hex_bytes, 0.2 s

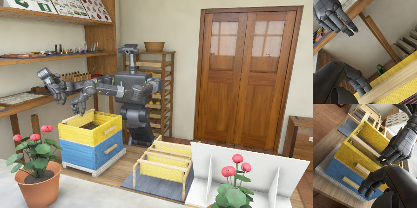R -661 425 1496, 0 100 0, 91 0 -42, 27, tips 15 25 124, 24 68 126, 6 68 126, -10 40 66, -21 39 60. L -490 465 1375, -4 100 2, 91 5 -41, 16, tips 14 -30 124, 23 -61 125, 7 -61 125, -10 -43 56, -22 -42 51. Base. Camera 785, 0 27 96, 100 -1 0

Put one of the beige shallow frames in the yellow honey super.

800800800800800800B738008008008008008008008008008008008008008008008007FA8477DA810807FC7800800800800800800800800800800800800800800800800800800
